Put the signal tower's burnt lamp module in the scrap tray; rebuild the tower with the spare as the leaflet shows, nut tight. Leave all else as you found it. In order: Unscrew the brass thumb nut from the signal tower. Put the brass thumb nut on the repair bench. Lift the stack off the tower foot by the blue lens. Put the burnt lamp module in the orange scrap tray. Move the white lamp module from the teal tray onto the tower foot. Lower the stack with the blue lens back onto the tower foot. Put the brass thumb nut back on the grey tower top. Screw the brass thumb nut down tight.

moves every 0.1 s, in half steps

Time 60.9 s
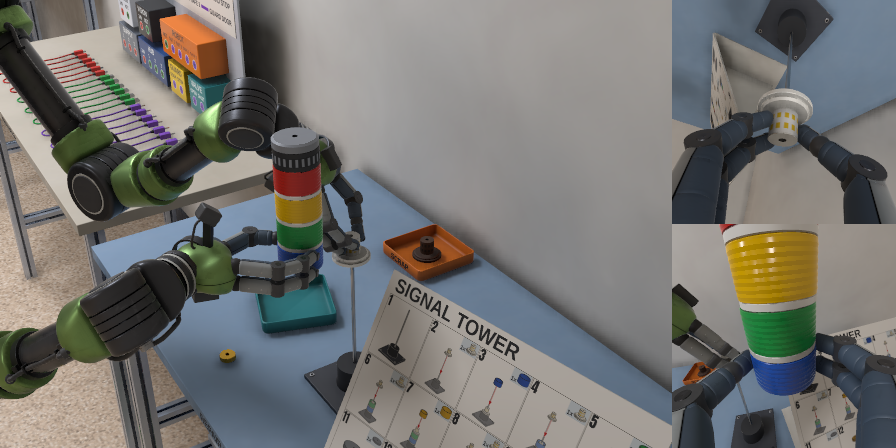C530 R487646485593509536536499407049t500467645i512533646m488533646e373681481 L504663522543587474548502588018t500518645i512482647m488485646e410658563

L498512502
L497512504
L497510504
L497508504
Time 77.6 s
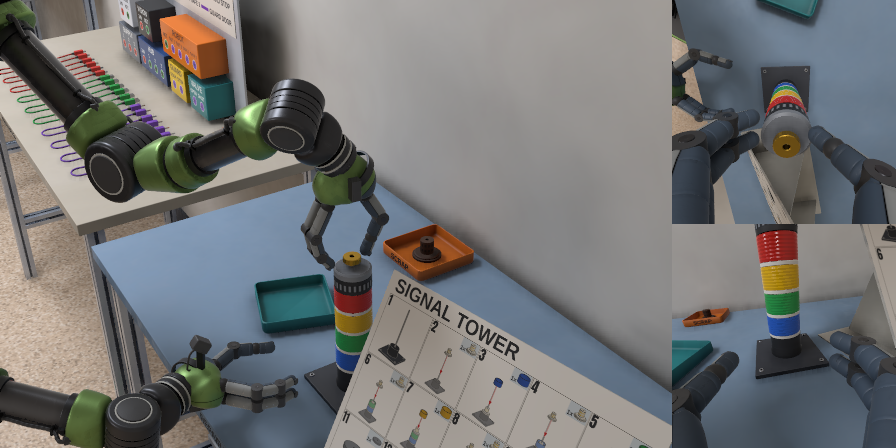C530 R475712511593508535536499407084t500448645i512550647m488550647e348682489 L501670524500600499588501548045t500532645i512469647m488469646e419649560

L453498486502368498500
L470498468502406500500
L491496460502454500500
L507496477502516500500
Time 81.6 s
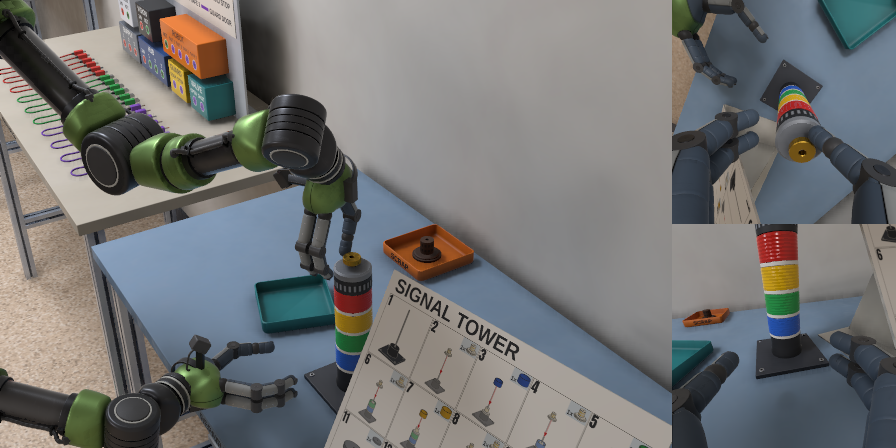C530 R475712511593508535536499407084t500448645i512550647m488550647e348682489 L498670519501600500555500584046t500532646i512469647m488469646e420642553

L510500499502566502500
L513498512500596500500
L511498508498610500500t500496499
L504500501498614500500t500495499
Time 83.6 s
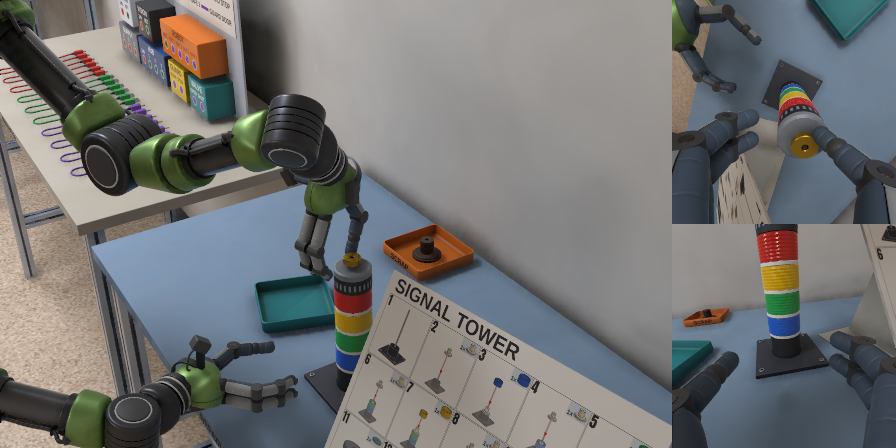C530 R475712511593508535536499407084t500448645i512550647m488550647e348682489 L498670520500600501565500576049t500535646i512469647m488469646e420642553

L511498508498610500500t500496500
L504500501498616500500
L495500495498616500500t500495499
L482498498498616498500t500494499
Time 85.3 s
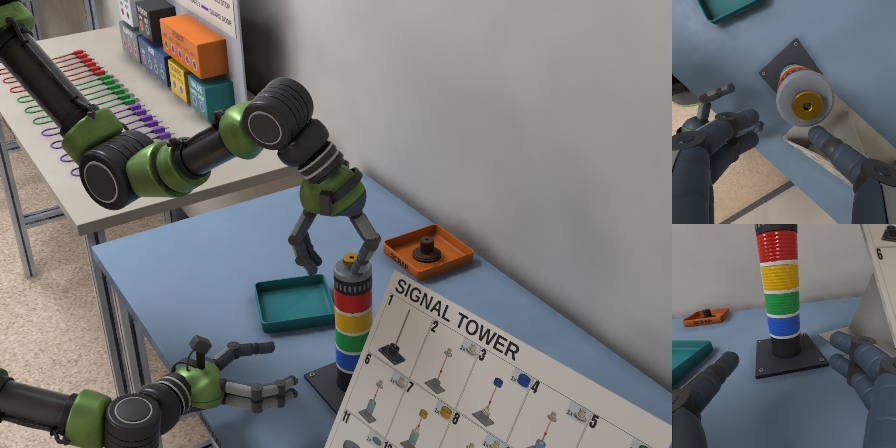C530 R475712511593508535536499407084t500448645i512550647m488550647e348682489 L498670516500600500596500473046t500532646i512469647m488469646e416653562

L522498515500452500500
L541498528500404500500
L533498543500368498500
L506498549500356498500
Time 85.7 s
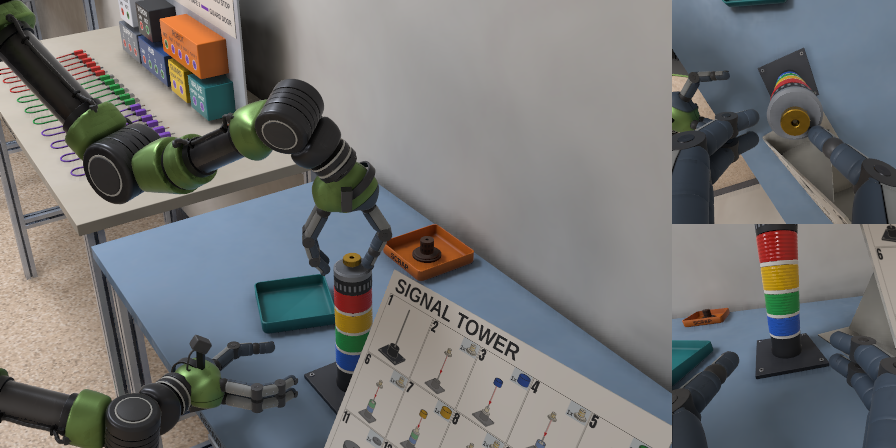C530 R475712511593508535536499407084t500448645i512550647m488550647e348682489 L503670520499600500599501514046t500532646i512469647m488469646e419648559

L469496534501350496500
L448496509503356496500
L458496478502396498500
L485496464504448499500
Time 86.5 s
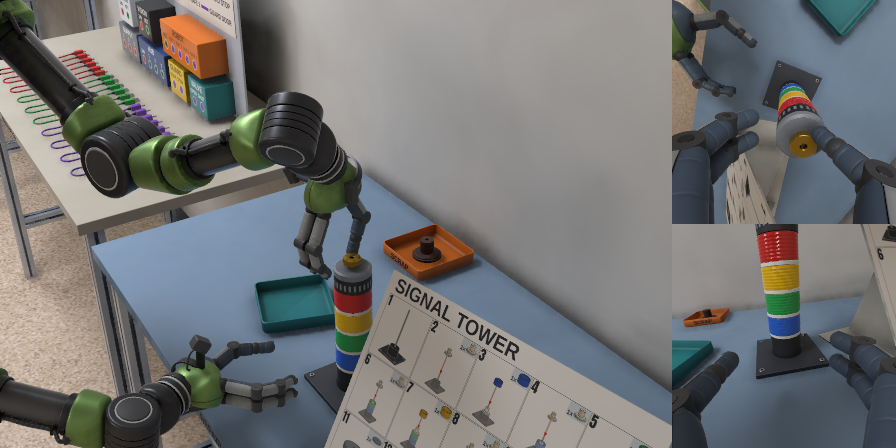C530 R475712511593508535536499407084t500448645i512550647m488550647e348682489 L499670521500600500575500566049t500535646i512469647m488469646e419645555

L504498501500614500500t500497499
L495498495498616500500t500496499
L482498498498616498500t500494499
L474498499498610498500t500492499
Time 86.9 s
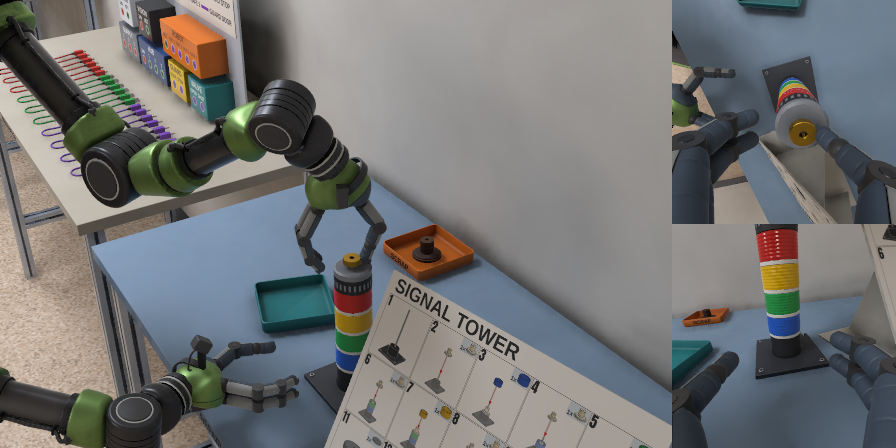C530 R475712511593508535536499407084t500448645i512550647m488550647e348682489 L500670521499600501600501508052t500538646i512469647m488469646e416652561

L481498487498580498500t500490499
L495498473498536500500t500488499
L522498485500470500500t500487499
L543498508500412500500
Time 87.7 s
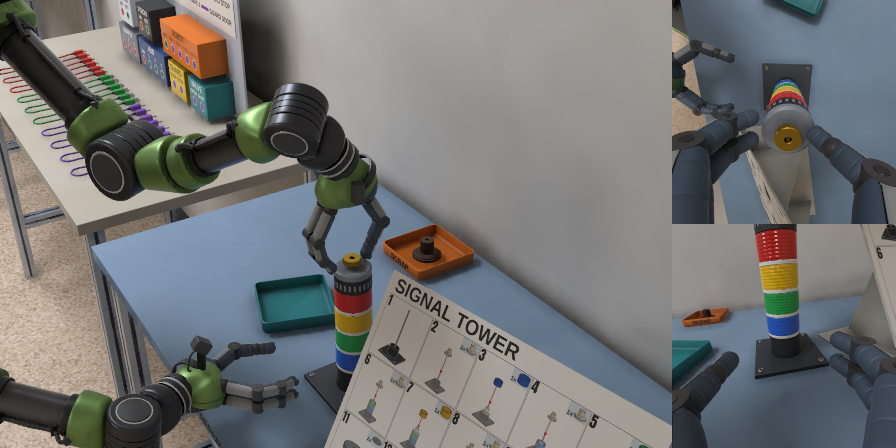C530 R475712511593508535536499407084t500448645i512550647m488550647e348682489 L502671523499600499585501553045t500531645i512469647m488469646e420646558

L458494478503396496500
L483496463502448498500
L505498476502514500500
L510500499502564502500
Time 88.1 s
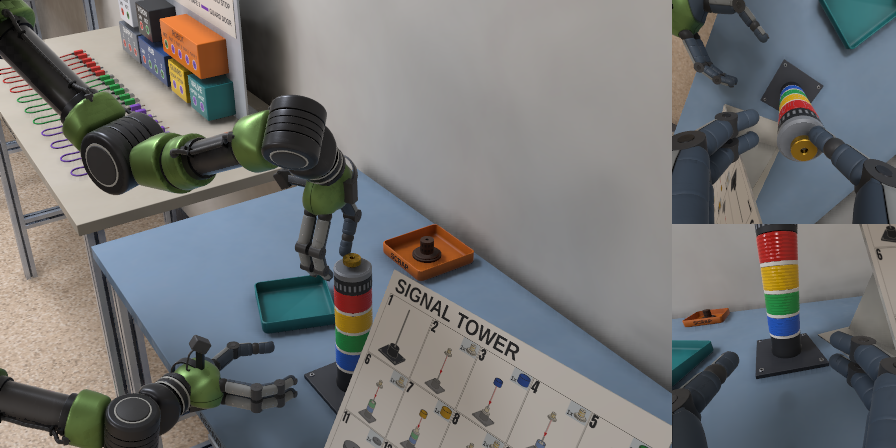C530 R475712511593508535536499407084t500448645i512550647m488550647e348682489 L498670519500600500557500582047t500533645i512469647m488469646e421641553

L513498512500596500500
L511498508500610500500t500497500
L504498501500614500500
L495500495498616500500t500496500
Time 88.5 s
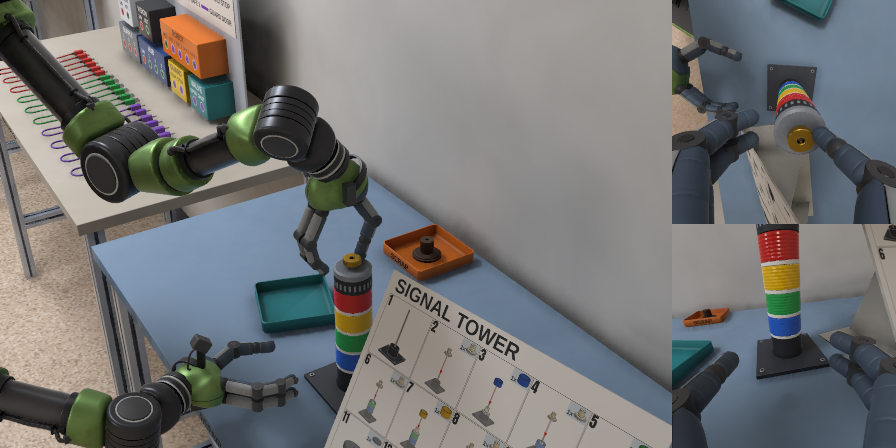C530 R475712511593508535536499407084t500448645i512550647m488550647e348682489 L500670521499600501592500540049t500535645i512469647m488469646e418648558

L482500498498616500500t500495500
L474498499498610498500t500493500
L480498485498580498500t500490499
L495500473498538500500t500487499
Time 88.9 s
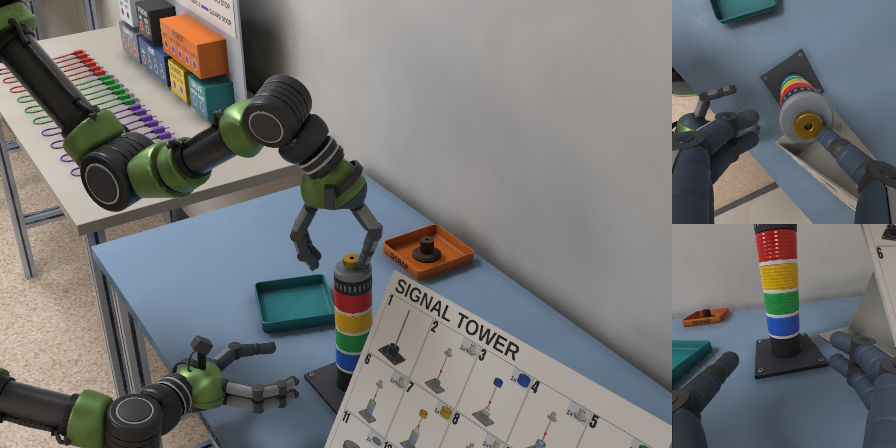C530 R475712511593508535536499407084t500448645i512550647m488550647e348682489 L498670520500600501598500481053t500539646i512469647m488469646e415654563

L522500485498472500500t500487498
L543498508500414500500t500492499
L534498535500374500500t500501500
L508498547500356498500t500504500
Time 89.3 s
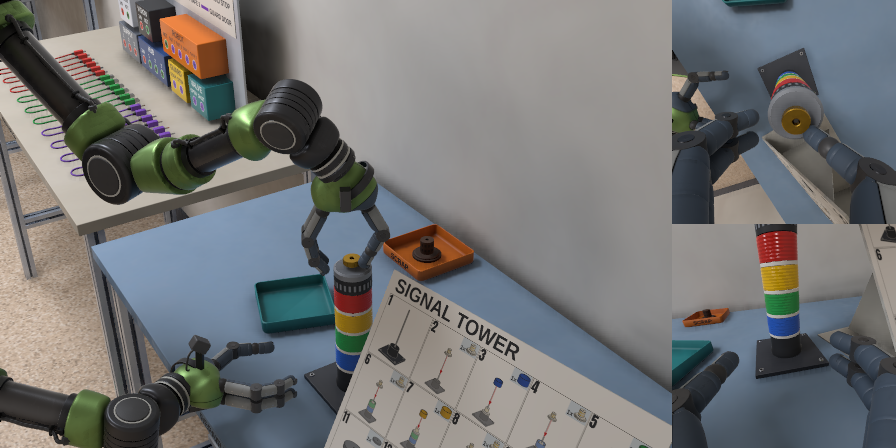C530 R475712510593508535536499407084t500448645i512550647m488550647e348682489 L503670520499600500599501514041t500527645i512469647m488469646e419648559

L469498534500350498500t500505500
L447496507501358496500
L458494478503398496500
L483496463502450498500
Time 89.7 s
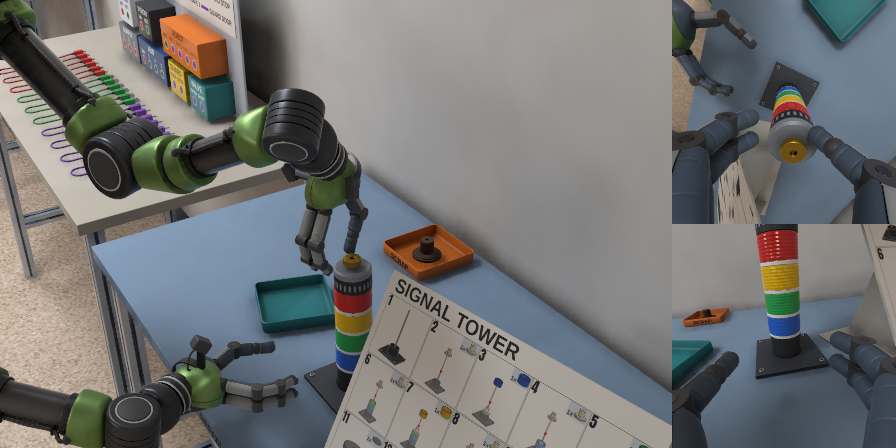C530 R475712511593508535536499407084t500448645i512550647m488550647e348682489 L498670522501600499560500580046t500532645i512469647m488469646e420644555

L505498476502514500500
L510500499502564502500
L513500512500596500500
L511498508498610500500t500497500
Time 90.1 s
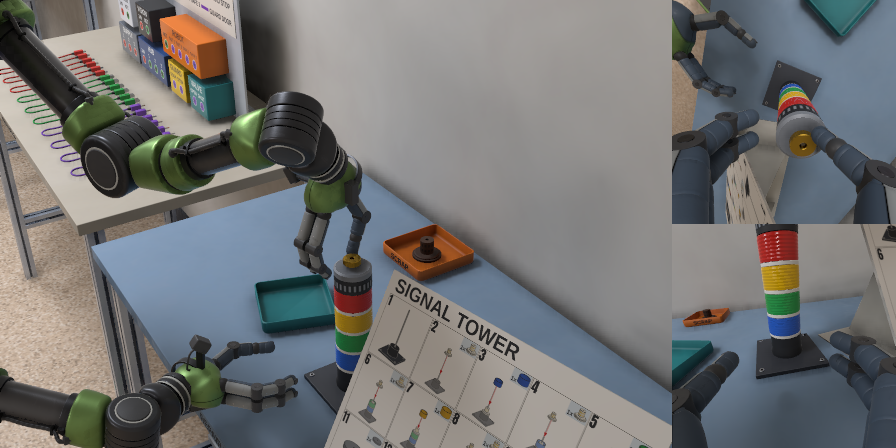C530 R475712511593508535536499407084t500448645i512550647m488550647e348682489 L499670521500600500575500566048t500534645i512469647m488469646e419645555

L504498501498614500500
L495498495500616500500t500496500
L482500498500616498500t500495500
L474500499498610498500t500493500
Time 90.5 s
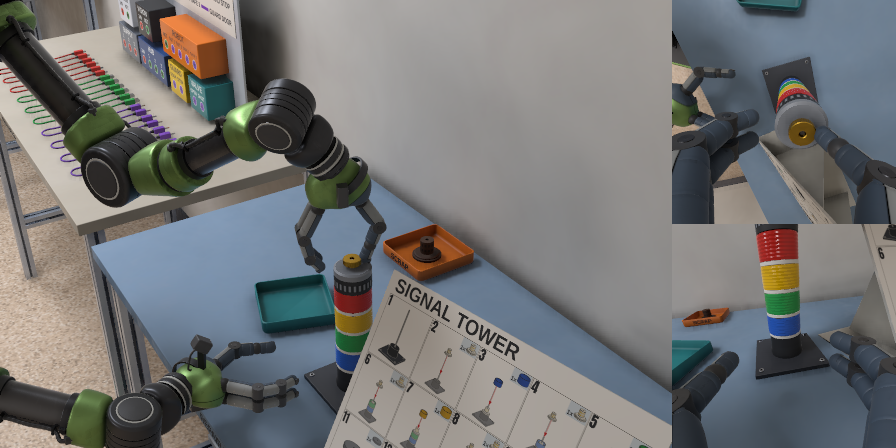C530 R475712511593508535536499407084t500448645i512550647m488550647e348682489 L500670521499600501600500508052t500538646i512469647m488469646e416652560

L480500485498580498500t500490499
L495500473498538500500t500488499
L522500483498472500500t500487498
L541498507498414500500t500491499
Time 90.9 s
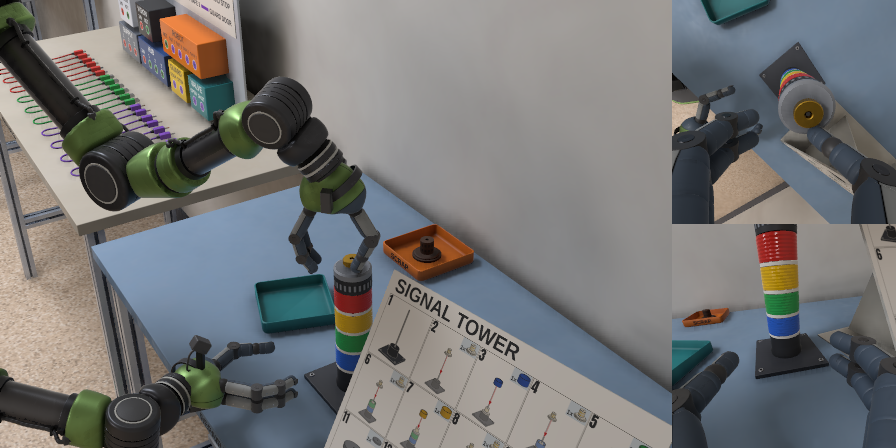C530 R475712511593508535535499407084t500448645i512550647m488550647e347682489 L499670518500600500598500481043t500529645i512469647m488469646e416653562

L534498535500374500500t500501500
L508498547500356500500t500505500
L469498534500350498500t500505500
L447496507503356496500
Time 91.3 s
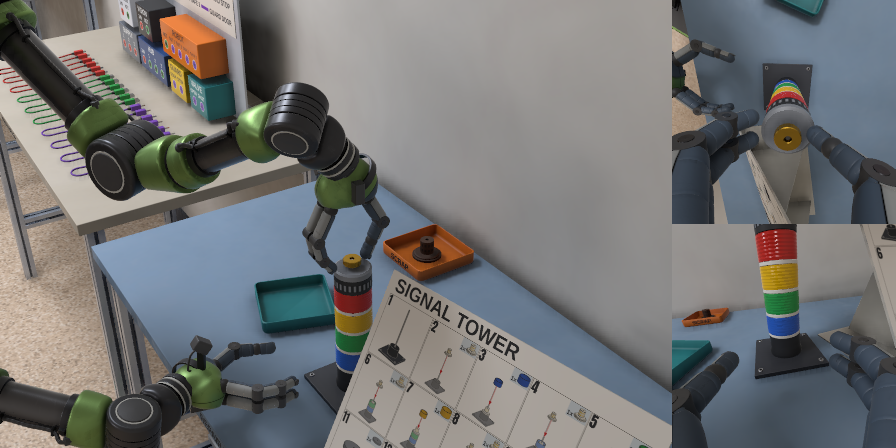C530 R475712511593508535536499407084t500448645i512550647m488550647e348682489 L502671523499600499585501553045t500531645i512469647m488469646e420646558

L456494478503398496500
L483496463502450498500
L505498478502514500500
L512500500502564502500
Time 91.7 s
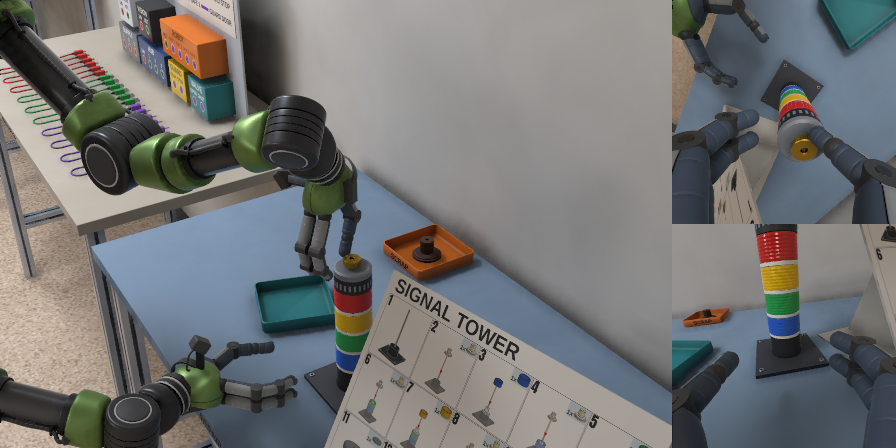C530 R475712511593508535536499407084t500448645i512550647m488550647e348682489 L497670520501600500555500583046t500532645i512469647m488469646e420642553

L513498512500596500500
L511498508498610500500t500498500
L504498501498614500500t500497500
L495498495498616500500
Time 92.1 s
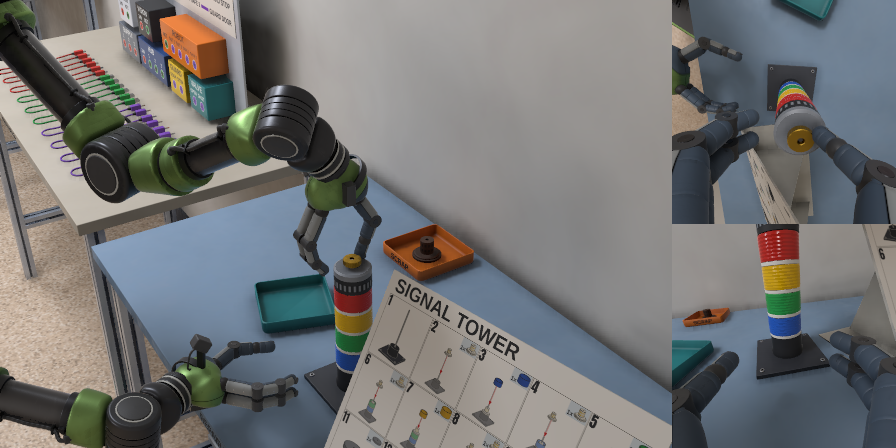C530 R475712511593508535536499407084t500448645i512550647m488550647e348682489 L500670521499600500588500547049t500535646i512469647m488469646e418648558

L482498496498616498500t500495500
L474498497498612498500t500493499
L480498485498580498500t500490499
L490498468498546498500t500487499
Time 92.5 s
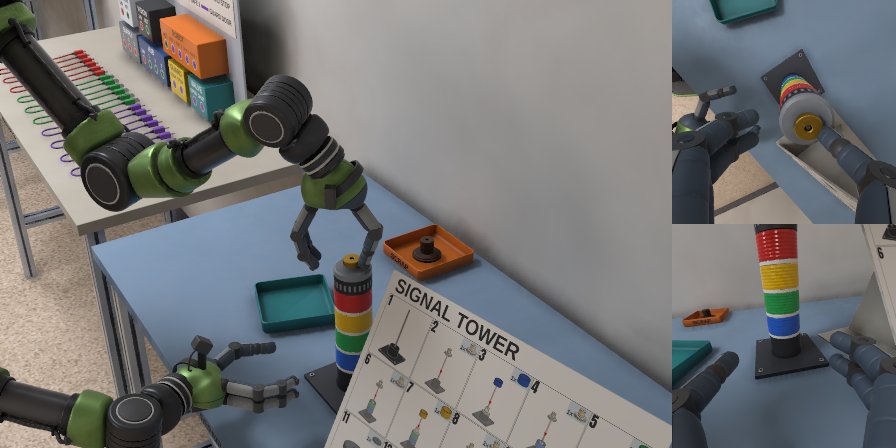C530 R475712511593508535536499407084t500448645i512550647m488550647e348682489 L499670521500600501599500486054t500540646i512469647m488469646e415654563

L498498469t500486498
Lt500492499
Lt500501500
Lt500505500
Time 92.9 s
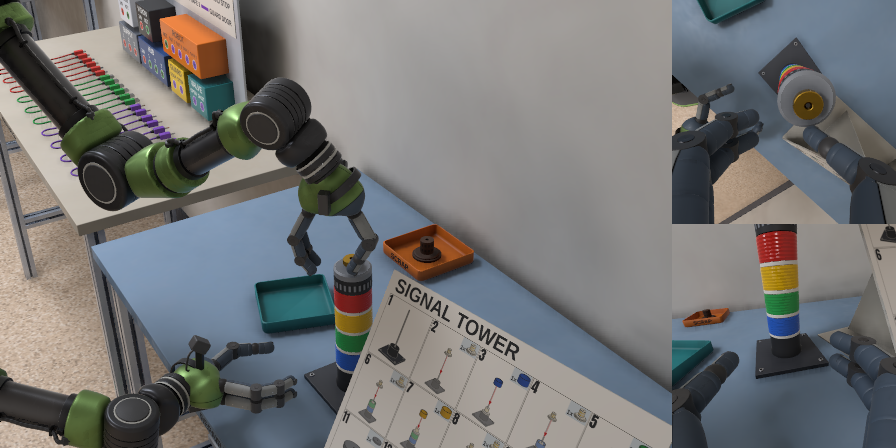C530 R475712510593508535536499407084t500448645i512550647m488550647e348682489 L498670516501600500596499473041t500527645i512469647m488469646e415653562

hold
Lt500503500
L509498509500474500500
L532498518500430502500
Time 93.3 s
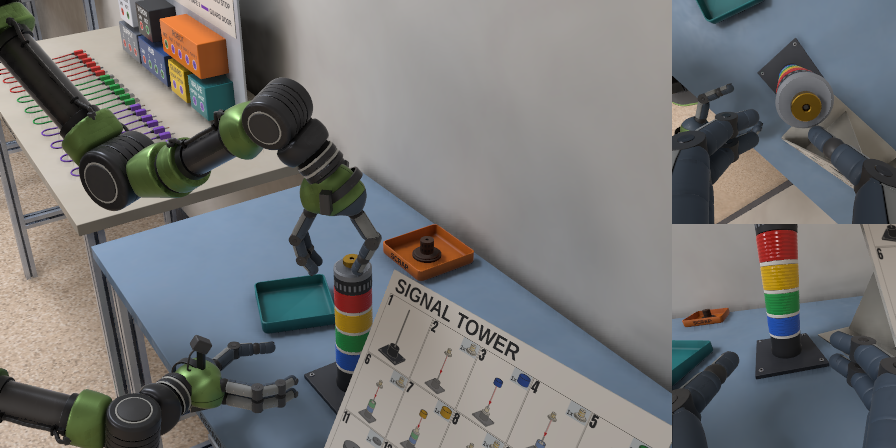C530 R475712511593508535536499407084t500448645i512550647m488550647e348682489 L499670517500600500597500476046t500532645i512469647m488469646e415653562

L538498533500386500500
L520498549500362500500
L486498543502352498500
L455496522502350498500
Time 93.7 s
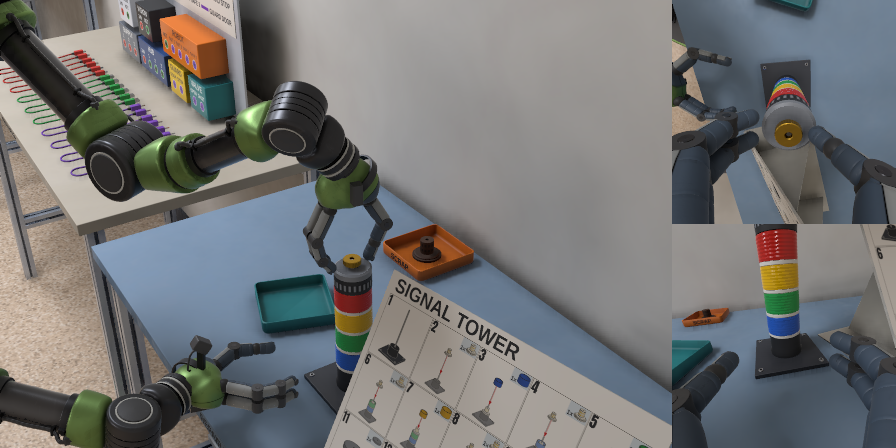C530 R475712511593508535536499407084t500448645i512550647m488550647e348682489 L503670523499600499590501544046t500532645i512469647m488469646e419647558

L450496493502374498500
L470496468502420498500
L494498469504482499500
L509498489502542500500
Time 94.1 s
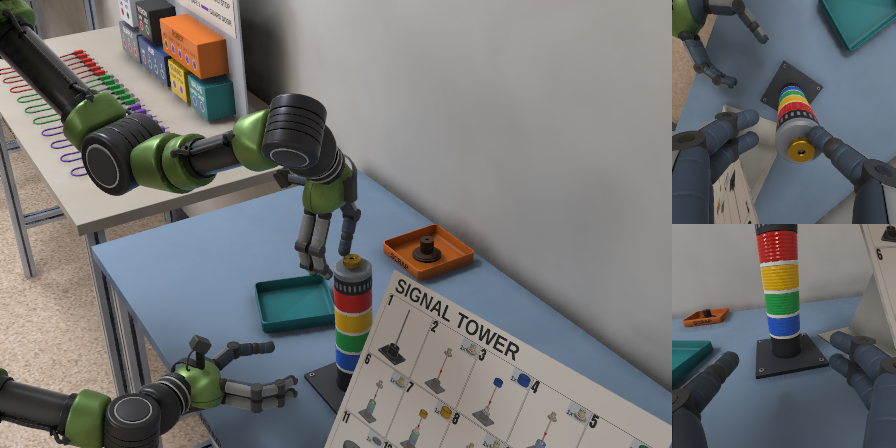C530 R475712511593508535536499407084t500448645i512550647m488550647e348682489 L497670520501600499555500584046t500532645i512469647m488469646e421642553

L513498508500584500500
L515498512498604500500
L512498504500614500500
L503498494500616498500t500498500
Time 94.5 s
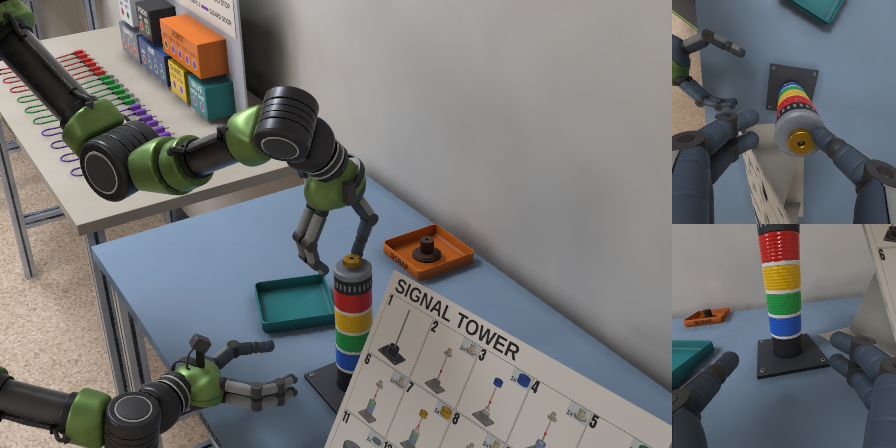C530 R475712511593508535536499407084t500448645i512550647m488550647e348682489 L500670522499600500588501547049t500535645i512469647m488469646e418648557

L489498494500616498500t500496500
L476498499498616498500
L474498495498596498500t500493500
L487498478498562500500t500489499
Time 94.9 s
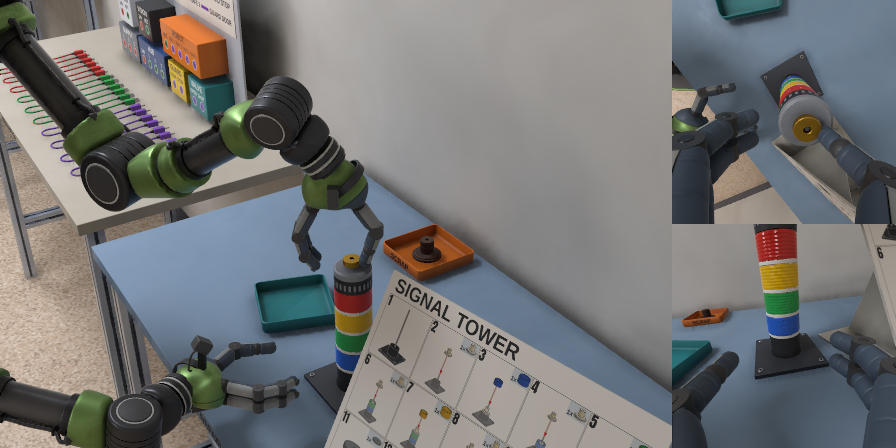C530 R475712511593508535536499407084t500448645i512550647m488550647e348682489 L499670521500600501599500486054t500540646i512469647m488469646e415654563

L506498471498508500500t500487499
L529498480500450500500t500488498
L541498497500406500500t500497499
L541498513500380500500t500503500
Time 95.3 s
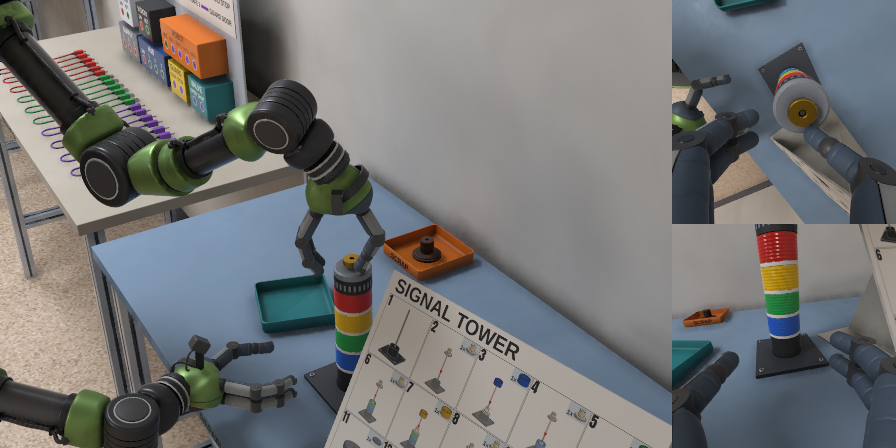C530 R475712511593508535536499407084t500448645i512550647m488550647e347682489 L501670517499600500600501500041t500527645i512469647m488469646e418649559

L527496526500372498500t500505501
L512496528501370496500
L499496524500370498500
L494498517498370500500
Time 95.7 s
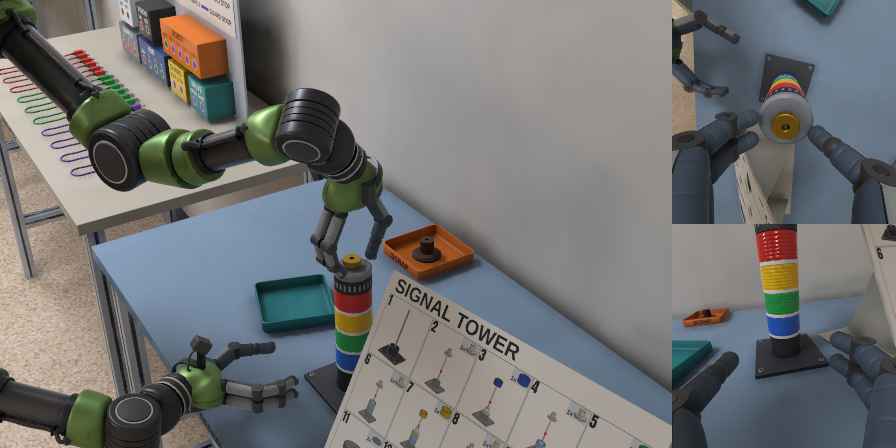C530 R475712511593508535536499407084t500448645i512550647m488550647e348682489 L505670521499600499574501567046t500532646i512469647m488469646e423640555

L492498511498392502500
L495498509498430502500
L495498505500468500500
hold
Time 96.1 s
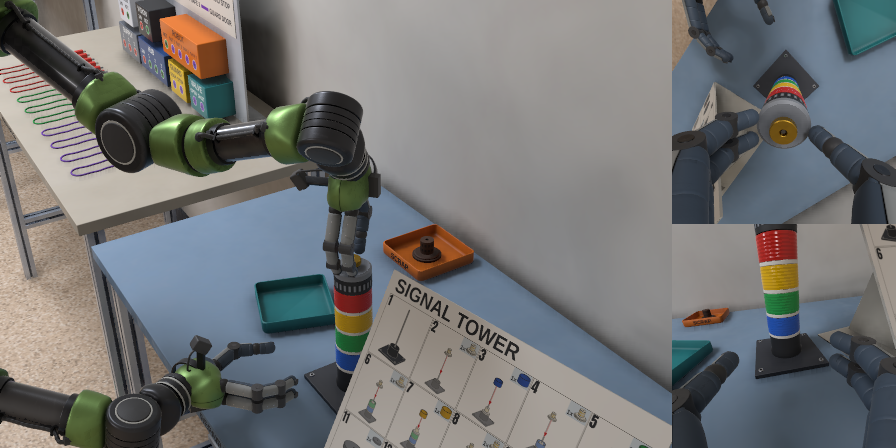C530 R475712511593508535536499407084t500448645i512550647m488550647e348682489 L504670522499600498534502594046t500532646i512469647m488469646e427632553

hold
hold
L498498502
hold
Lt500495500i500506500m500505500
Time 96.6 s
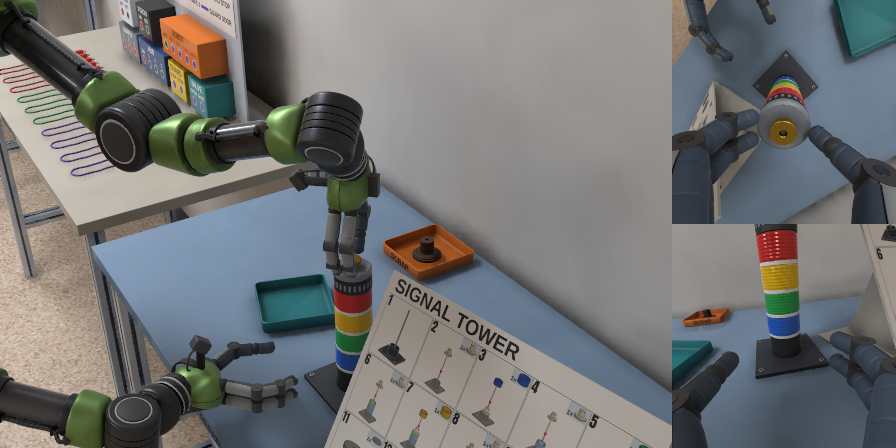C530 R475712511593508535536499407084t500448645i512550647m488550647e348682489 L504670522500600498533502594046t500532646i512469647m488469646e427632553

hold
Lt500494500i500506500
Lt500494500i500506500m500505500
Lt500494500i500506500m500505500
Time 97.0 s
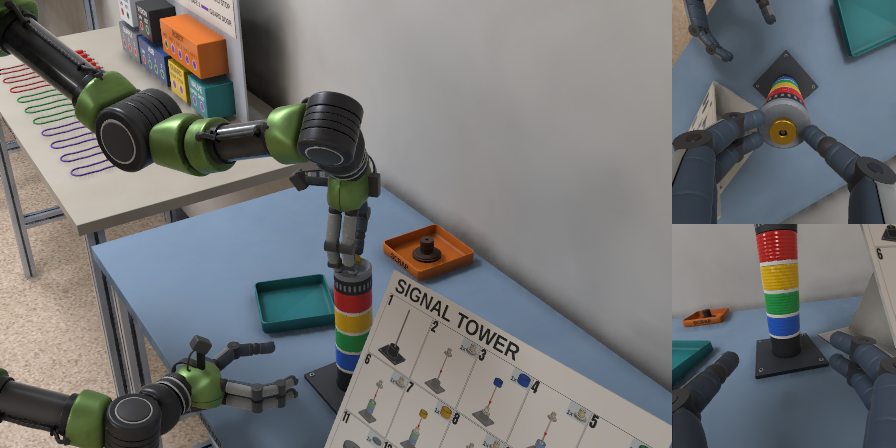C530 R475712511593508535536499407084t500448645i512550647m488550647e348682489 L504670522500600498533502594035t500526646i512475647m488474646e427632553

Lt500494500i500506500
Lt500494500i500506500m500505500
Lt500494500i500506500m500504500
Lt500499500i500506500m500504501
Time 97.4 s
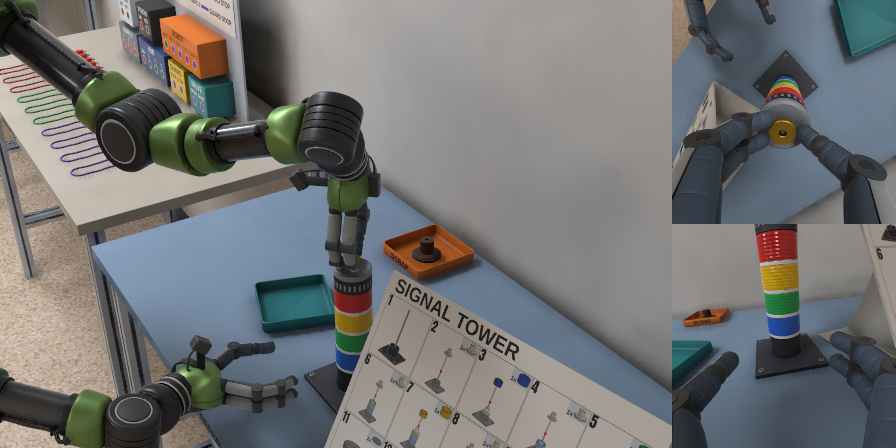C530 R475712511593508535536499407084t500448645i512550647m488550647e348682489 L504670522500600498533502594021t500519646i512482647m488480646e427632553

Li500506499m500504500
Li500501499m500505500
Lm500506499
Lt500492497i500506498m500504498
Lt500480491i500516494m500512495
Lt500474488i500521492m500517493
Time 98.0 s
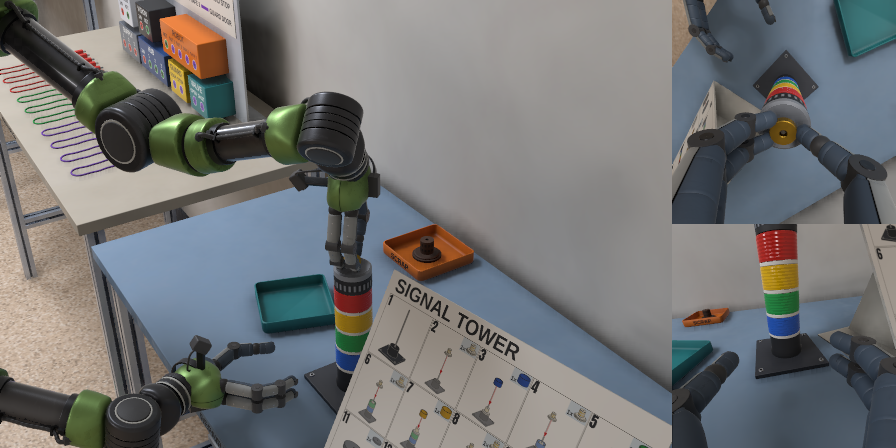C530 R475712511593508535536499407084t500448645i512550647m488550647e348682489 L504670522500600498534502594016t500518645i512485646m488484646e427632553

Lt500476489i500519492m500518493
L498496502i500519492
Lt500475487i500522490m500520491
Lt500472485i500524489m500522490
Lt500469482i500526487m500525488
Lt500469483
L498498502
L498500502
hold
L498502500
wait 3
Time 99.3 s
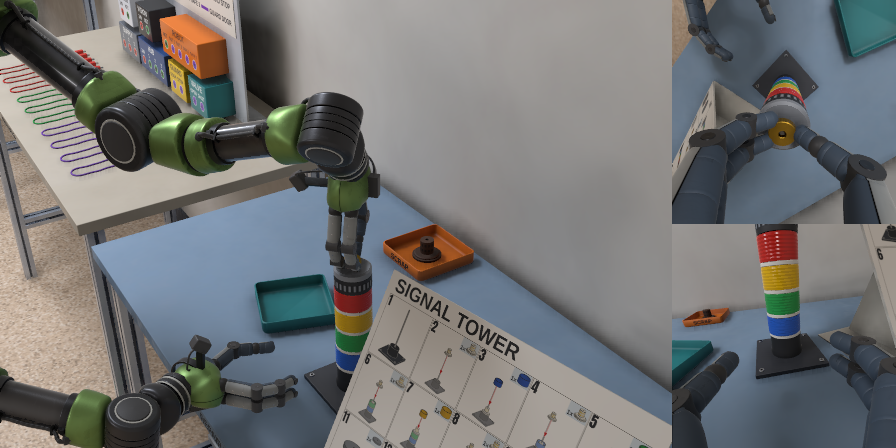C530 R475712511593508535536499407084t500448645i512550647m488550647e348682489 L504671522500600498533502594015t500517644i512486646m488484646e427632553

L498500502500524500500
L498500502500548500500
L496500501500566500500
L496500501500574500500
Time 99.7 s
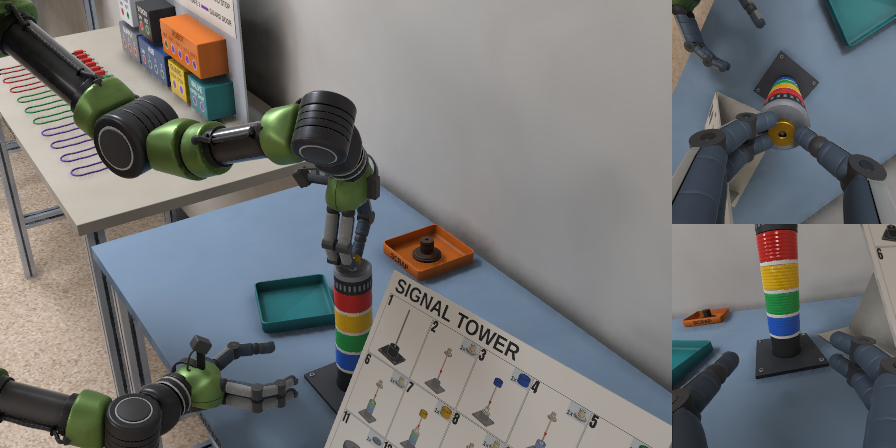C530 R475712511593508535536499407084t500448645i512550647m488550647e348682489 L504671522499600498551503586015t500517644i512486646m488484646e425636554

L496502501500576500500
L496500501500576500500
L496500501500576500500
L494500501500576498500
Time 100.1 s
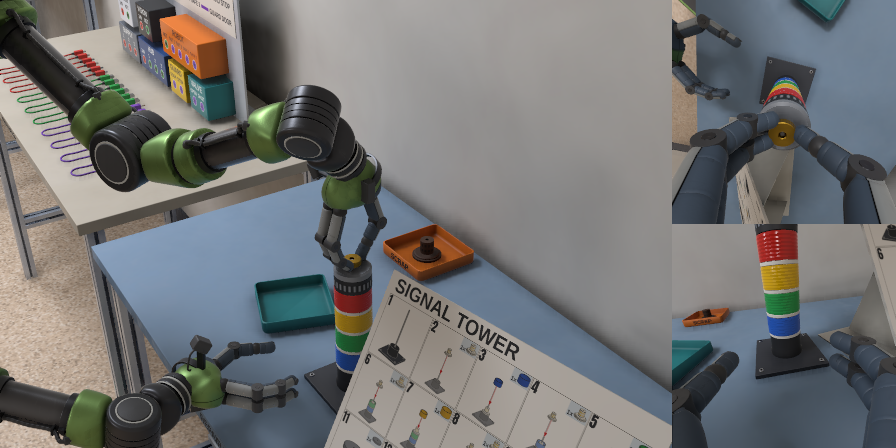C530 R475712511593508535536499407084t500448645i512550647m488550647e348682489 L504671522498600498582503557014t500517644i512487646m488484646e422643557

L494500501500578498500
L494500501500578498500
L494500503500578500500
L492500503500574500500
